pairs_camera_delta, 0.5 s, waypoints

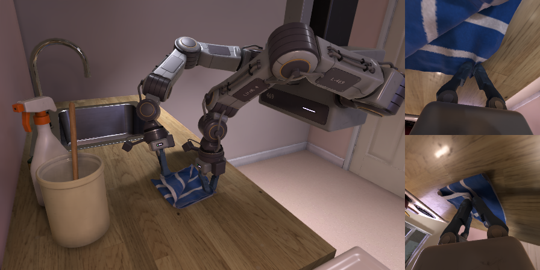R -106 103 755, 26 97 1, -29 7 96, 1. L 20 144 741, -3 92 40, 82 -20 53, 3. Base. Camera 440, 3 -92 -39

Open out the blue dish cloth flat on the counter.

R: position x=+0 y=+0 z=+0 grip=-1 | L: position x=+1 y=-10 z=-5 rotation rx=-0.1 ry=+0.0 rz=+0.0 grip=+1 | base forward=+0 left=+0 turn_left=+0.0
